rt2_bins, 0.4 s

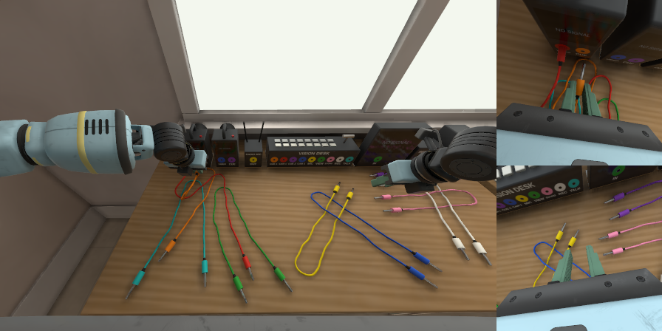R 490 -385 126, 42 1 -91, 1 -100 -1, 27. L 587 178 75, 42 -2 -91, -6 -100 0, 13. Base. Head 0 46. Camera 190 0 504, 70 0 -72, 0 -100 0

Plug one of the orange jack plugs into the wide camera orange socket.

0 128 128 128 128 128 128 192 139 128 117 128 129 138 255 128 128 128 128 128
